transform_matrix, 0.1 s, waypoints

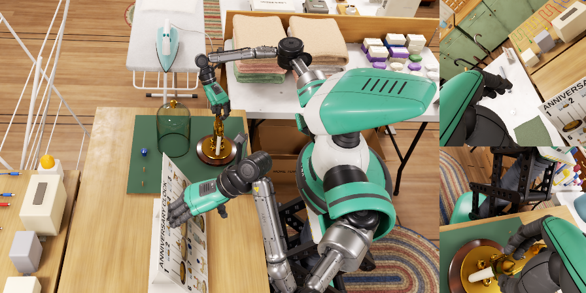R 339 -431 189, 1 1 -100, -65 76 0, 27, tips 15 25 124, 24 67 125, 6 68 125, -10 40 66, -21 39 60. L 436 240 492, 0 0 -100, -100 0 0, 96, tips 15 12 123, 21 -106 124, 4 -106 125, -13 -107 122, -28 -104 102. Base. Camera 473 801 1336, -8 -67 -73, -100 4 7
right matrix: -0.763 -0.646 0.010 0.339 -0.646 0.763 0.014 -0.431 -0.017 0.005 -1.000 0.189; gripper: 0.027; thumb: 0.015 0.025 0.124; index: 0.024 0.067 0.125; middle: 0.006 0.068 0.125; ring: -0.010 0.040 0.066; little: -0.021 0.039 0.060
left matrix: 0.000 -1.000 0.003 0.436 -1.000 0.000 -0.001 0.240 0.001 -0.003 -1.000 0.492; gripper: 0.096; thumb: 0.015 0.012 0.123; index: 0.021 -0.106 0.124; middle: 0.004 -0.106 0.125; ring: -0.013 -0.107 0.122; little: -0.028 -0.104 0.102
base: 0.000 0.000 0.000

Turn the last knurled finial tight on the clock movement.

right matrix: -0.371 -0.929 0.006 0.339 -0.929 0.371 0.004 -0.432 -0.006 -0.004 -1.000 0.189; middle: 0.006 0.067 0.125; ring: -0.010 0.040 0.065; little: -0.021 0.039 0.059
left matrix: 0.001 -1.000 0.000 0.436 -1.000 -0.001 0.000 0.240 0.000 0.000 -1.000 0.492
